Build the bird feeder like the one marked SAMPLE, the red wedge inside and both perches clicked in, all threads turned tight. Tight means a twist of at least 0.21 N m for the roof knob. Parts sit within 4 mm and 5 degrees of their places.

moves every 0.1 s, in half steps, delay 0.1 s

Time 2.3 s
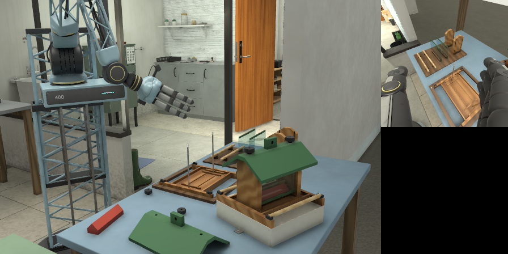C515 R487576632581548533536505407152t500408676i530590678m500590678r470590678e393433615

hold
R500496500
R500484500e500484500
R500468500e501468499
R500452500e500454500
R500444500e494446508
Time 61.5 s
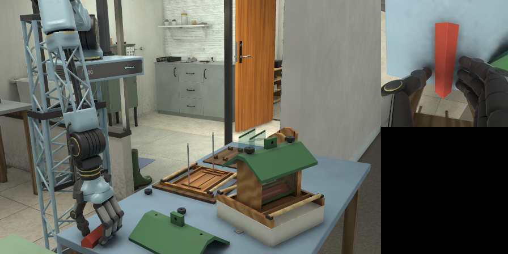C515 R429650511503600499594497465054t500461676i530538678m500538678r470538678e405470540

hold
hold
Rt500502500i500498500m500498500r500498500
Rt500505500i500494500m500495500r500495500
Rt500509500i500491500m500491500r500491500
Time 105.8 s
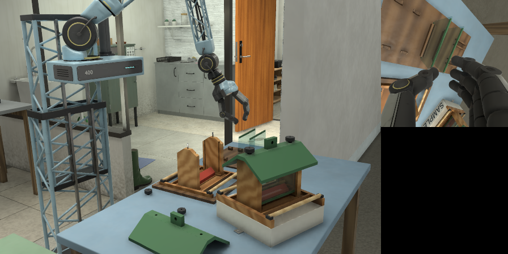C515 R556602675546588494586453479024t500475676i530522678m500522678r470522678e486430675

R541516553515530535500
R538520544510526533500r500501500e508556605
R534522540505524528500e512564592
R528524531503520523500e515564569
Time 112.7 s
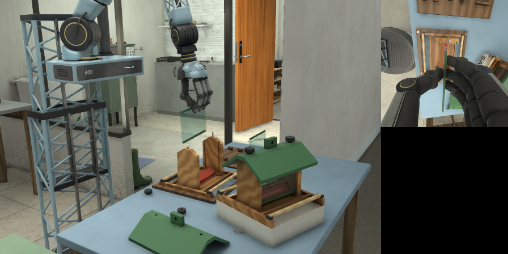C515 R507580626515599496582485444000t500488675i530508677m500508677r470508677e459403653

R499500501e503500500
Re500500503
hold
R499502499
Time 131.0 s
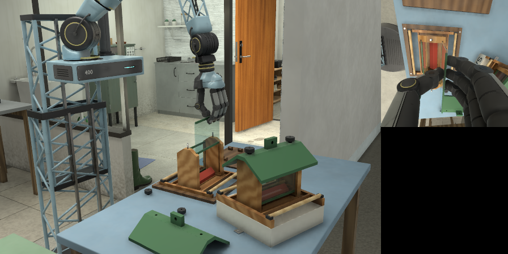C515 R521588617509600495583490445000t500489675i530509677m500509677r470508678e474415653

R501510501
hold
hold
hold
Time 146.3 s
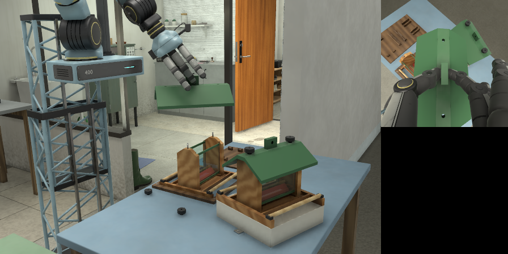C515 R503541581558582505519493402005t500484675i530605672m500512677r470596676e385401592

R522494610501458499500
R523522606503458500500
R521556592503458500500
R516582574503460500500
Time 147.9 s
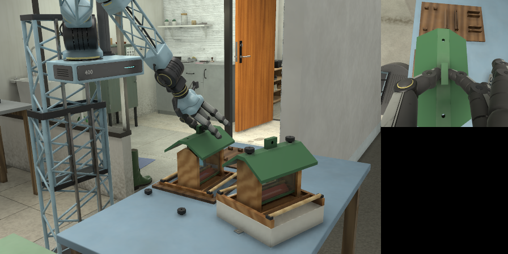C515 R510596613538582543580493441005t500484675i530605672m500512677r470596676e419448552

hold
R500500500
R500504500499500499500
R497508500
R497510500499502499500
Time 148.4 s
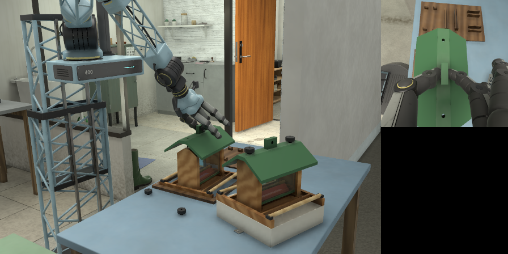C515 R510596613539582543580493441005t500484675i530605672m500512677r470596676e419448552

R500510500499502499500
R500510500
R500510500
R500508500
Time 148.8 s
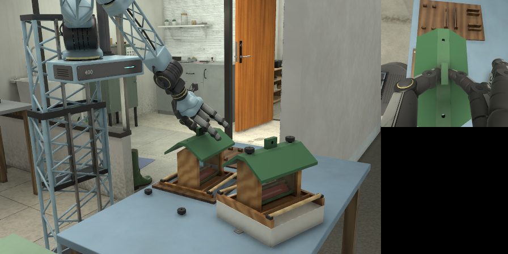C515 R510598613540582542580492440005t500484675i530605672m500512677r470596676e420449552

R500508500
R500510500
R500510500
R499510499
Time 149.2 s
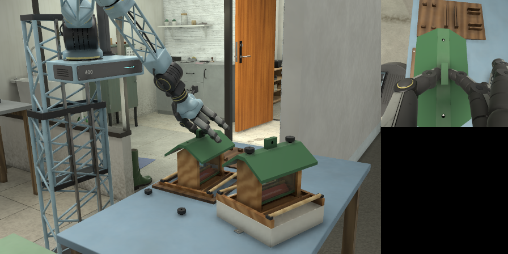C515 R510601613540582542580492440005t500484675i530605672m500512677r470596676e422452551

R499510499
R500510500
R500510500
hold
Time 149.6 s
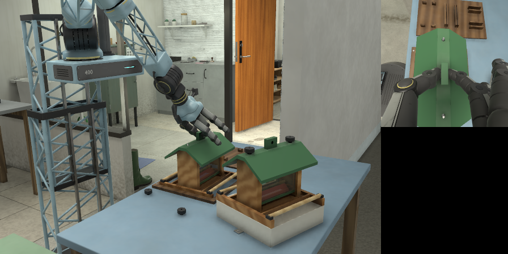C515 R510603613540582542580492440005t500484675i530605672m500512677r470596676e422453551

R500498500
R500498500
hold
hold
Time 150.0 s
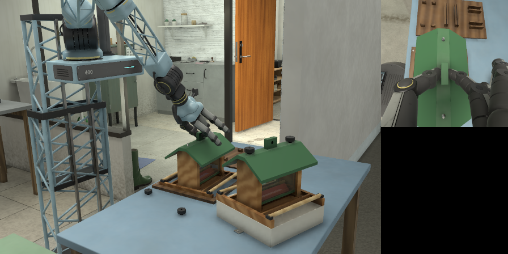C515 R510603613540582542580492440005t500484675i530605672m500512677r470596676e423453551

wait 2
Rt500520491m500469484
Rt500505498m500492497
Rt500499500m500499500
Rm500500499
Rt500500499m500500499
R500498500t500500499m500500499
R500486500t500497499m500502499
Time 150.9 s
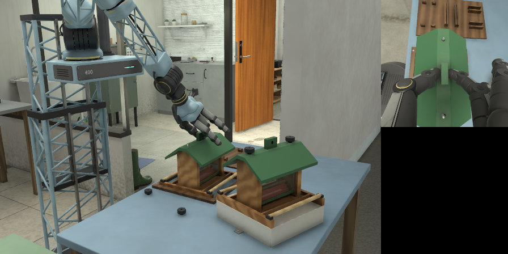C515 R510603613540582542580492440010t500482675i530605672m500515678r470596676e422453551

R500470500t500492500i500508494m500509500r500512493
R499452501t500487501i500514490m500513500r500517490
R499444501t500490501i500515489m500510501r500518489
R501448501t500496501i500512490r500517488
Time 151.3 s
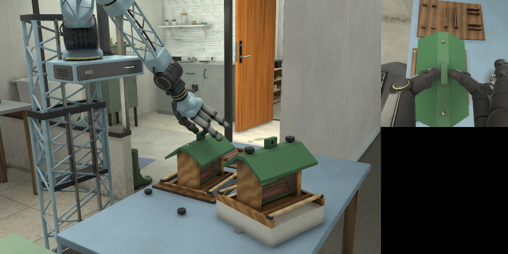C515 R510598613540582542580492440024t500475675i530611668m500522678r470605671e420449552

R500462500i500507494m500501500r500513490
R500480500i500505496r500509493
Rr500505496
Ri500501499
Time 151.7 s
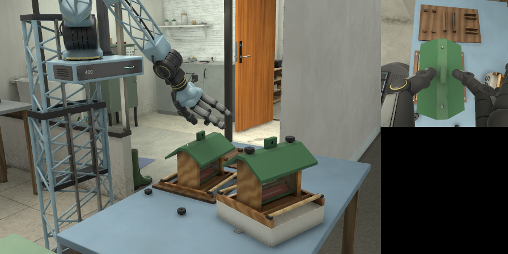C515 R510589613540582541580492440033t500471676i530623658m500527678r470623659e417442555

R501500501
hold
Rt500497501i500499500m500503501r500498501
Rt500482505i500491507m500518505r500491507
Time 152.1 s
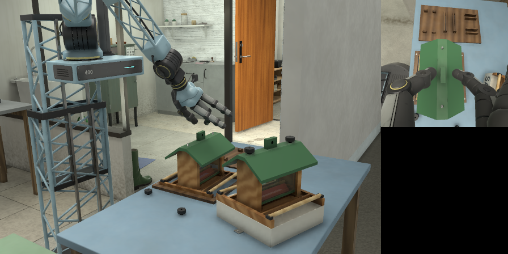C515 R510589613540582542580492440033t500471676i530624657m500527678r470625657e416442555

Rt500459506i500479515m500535505r500480514
Rt500445500i500472518m500552500r500475515
Rt500455496i500475514m500547495r500481510
Rr500491504
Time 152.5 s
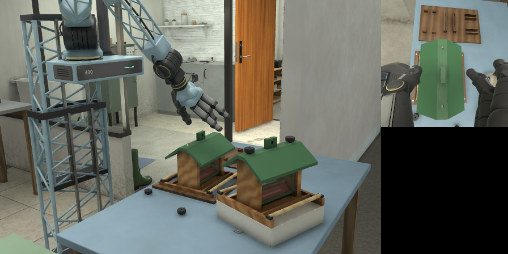C515 R510589613540582542580492440132t500422681i530597675m500577682r470593679e416442555

Rt500485496r500500499
Rt500492497m500504499r500504497
Rr500505496
R497496489t500501499i500496500m500496500r500501496
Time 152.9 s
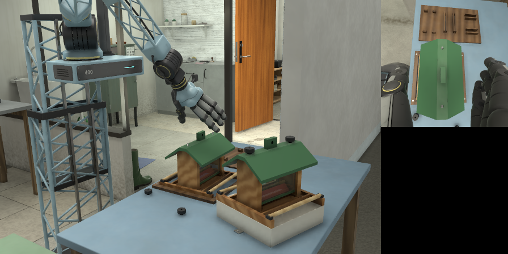C515 R510589613540582542580492440152t500409677i530591678m500590678r470587682e416442555

R492488469t500505499i500492500m500492500r500496497
R483486440t500509500i500490500m500490500r500492498
R477488414t500510500i500490500m500490500r500491499
R472494398t500510500i500490500m500490500r500490500
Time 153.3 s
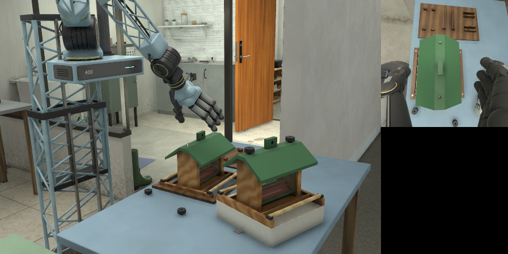C515 R508587606540582541580492440142t500416676i530581678m500581678r470581679e411442554

R471498391t500508500i500490500m500489500r500490500
R471500391t500507500i500490500m500489500r500490500
R471502391t500506500i500489500m500489500r500490500
R472510395492492497500t500507499i500489500m500489500r500490500
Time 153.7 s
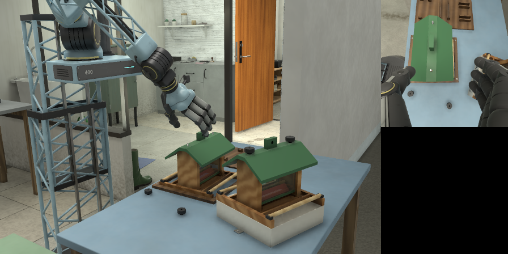C515 R502587583540582542580492440119t500425677i530569678m500567678r470569679e396446549

R474522402480480491500t500507499i500488500m500489500r500489500e462524487
R479530419465470484500t500508499i500488500m500489500r500489500e479508496
R482534439451468478500t500509500i500488500m500488500r500489500e494484508
R485532462444472474500t500509500i500489500m500488500r500489500e521458521
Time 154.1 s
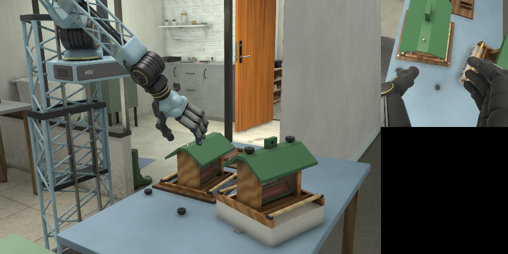C515 R496592563541586531587473459094t500435676i530553678m500552678r470554679e386450547

R489530474444476474500t500510500i500489500m500488500r500489500
R492530480446478477500t500510500i500489500m500489500r500489500
R493530484452482486500t500511500i500488500m500489500r500488500e620436550
R496526487459484493500t500510500i500489500m500495500r500488500e633444555
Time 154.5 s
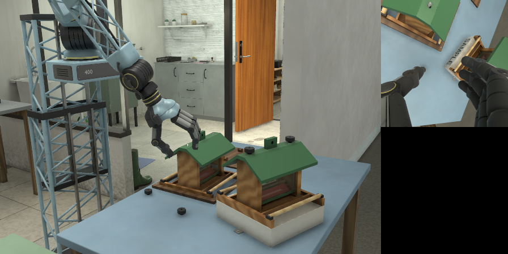C515 R494599558552585507585449487070t500446676i530540678m500539678r470541679e399440553

R497526489462486498500t500511500i500495500m500494500r500494500e628460550
R497528489465484501500t500511500i500496500r500495500e620478545
R494536486465484507500t500512500e621490543
R497540486466482514500t500504500i500499500e619500543
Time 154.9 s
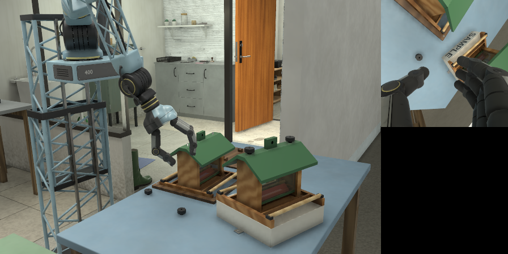C515 R494605555552585492585449509052t500458676i530533678m500533678r470533679e421436560

R497544489465480518500t500509498i500494499m500494499r500494499e620508545
R499550487467476524500t500502500i500499500m500499500r500499500e623518547
R497558489470470529500t500505500e621524549
R501564487477466537500t500508499i500498499m500497499r500497499e620534550
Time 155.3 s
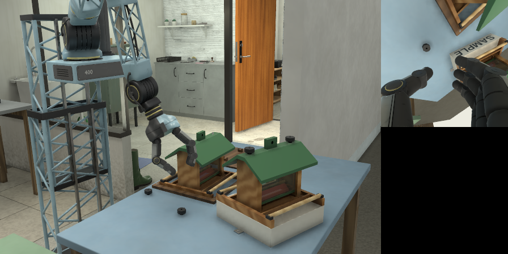C515 R493614553544588482588463530044t500463676i530530678m500530678r470530678e437438566

R503564489493464544500t500503500i500502500m500501500r500501500e609534550
R506562489507464550500e593538543
R506564489517462551500
R504570490522460548500
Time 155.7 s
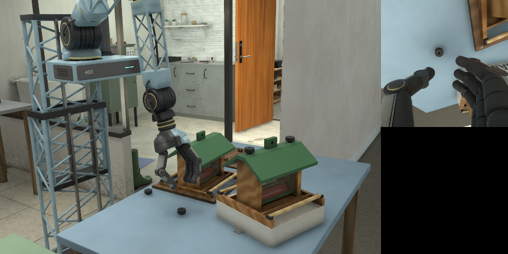C515 R493627551520597488584489554041t500467676i530532678m500531678r470531678e457445573

R501566493517464534500t500499500m500501500r500501500
R500554497508474517500
R500530503503486506500
R500512503
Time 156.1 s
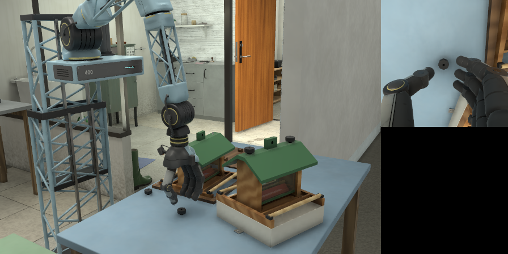C515 R493640550501600500570499571043t500466676i530532678m500532678r470532678e464460570

hold
hold
hold
R501506499500508500500
R500512497500516500500
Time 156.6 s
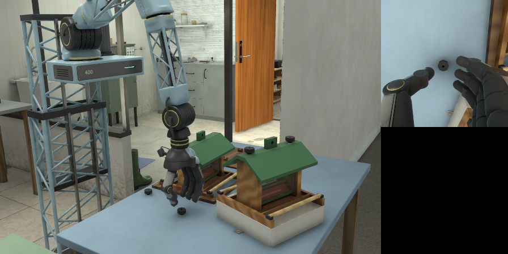C515 R493640550501600500570499571043t500466676i530532678m500532678r470532678e464460570

R500518497500528500500
R499518499500534500500
R499518499500538500500
R499520499500534500500
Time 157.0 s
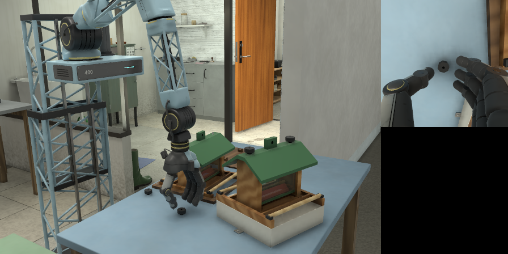C515 R493644550501600500583499556043t500466676i530532678m500532678r470532678e466464570

R499528499500524500500
R499536501
R500528500
hold
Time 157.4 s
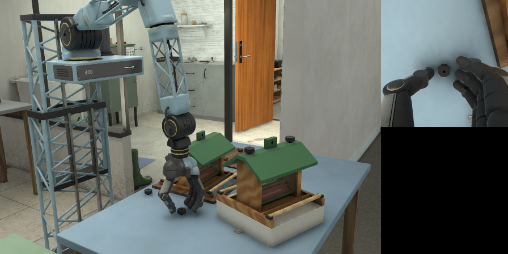C515 R493649549501600500590499544043t500466676i530532678m500532678r470532678e468468570

hold
hold
hold
Rt500503500i500497500m500497500r500496500
Rt500506500i500493500m500493500r500493500
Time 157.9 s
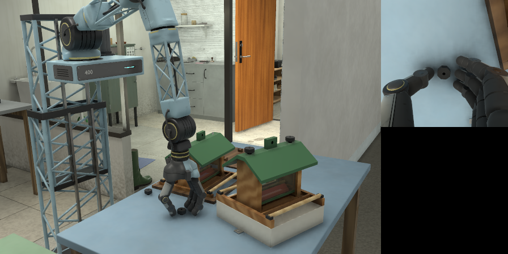C515 R493651549501600500590499544043t500466676i530532678m500532678r470532678e468469570

Rt500510500i500490500m500490500r500490500
Rt500511500i500489500m500489500r500494500
Rt500504500i500495500m500495500r500494500
Rt500499500i500495500m500499500r500495500
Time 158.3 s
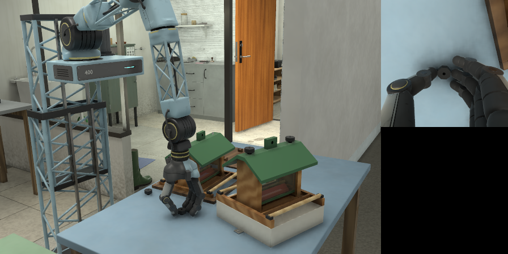C515 R493650549501600500590499544026t500474676i530523678m500523678r470523678e468469570

Rt500510496i500496498m500493497r500494498
Rt500522491i500490496m500487495r500490496
Rt500529487i500488495m500484494r500488495
Rt500524490i500491497m500482494
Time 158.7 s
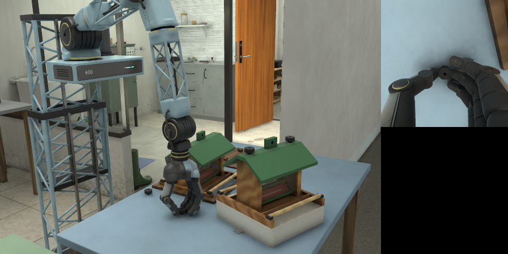C515 R493650549501600500590499544023t500478674i530516676m500524678r470516676e468469570

R500486500500498500500t500519492i500495498m500475492r500494498
R500462500500492500500t500513495i500498500m500477493r500498500
R499430501500474500500t500510497i500500501m500477493r500501501
R500402503500450500500t500507498i500502502m500478494r500503502
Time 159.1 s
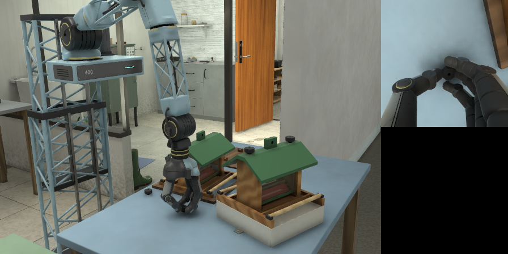C515 R493648549501600500589499546021t500485672i530508673m500530680r470507673e467466570

R500386508500426500500t500505499i500504502m500480495r500504502
R501380510500410500500t500503499i500504502m500482495r500504502e442398515
R503380517500398500500t500502500i500505502m500484496r500505502
R504382524501390501500t500501500i500505502m500487496
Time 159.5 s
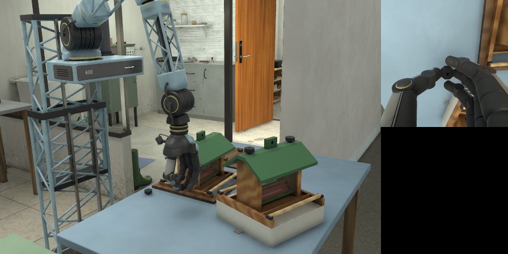C515 R493623551502600499552500585022t500481675i530511676m500527680r470511676e455443574

R505388537501386501500t500501500i500504501r500504501
R505392548501384501500t500501500i500504501m500490497r500504501
R508406568500384500500t500501499
R511422585500386500500t500503499m500490497
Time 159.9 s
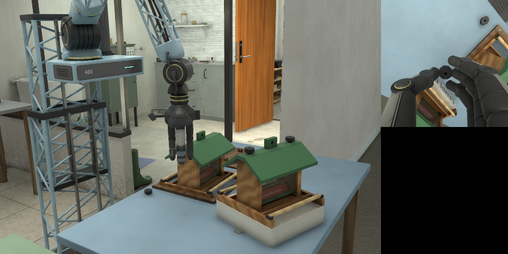C515 R494603557502600500486501599023t500478676i530516677m500524679r470515677e443430575

R513448602501390501500t500505498
R516470613501394501500t500508497i500499499m500490496r500498499
R515490617501404501500t500509497i500498499m500489497
R516498616501414501500t500509497
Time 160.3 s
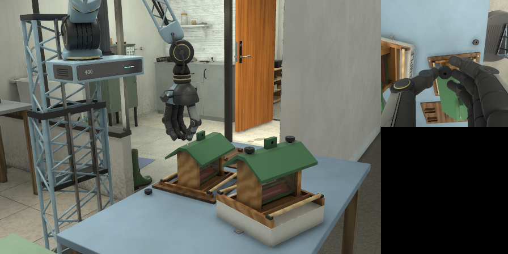C515 R496591577502600499421502561023t500477676i530517677m500523679r470517677e437422580

R512508595501434501500t500511496i500497499m500488496r500498499
R508522562501460499500
R503528528501482499500m500486496r500498500
Rt500509497
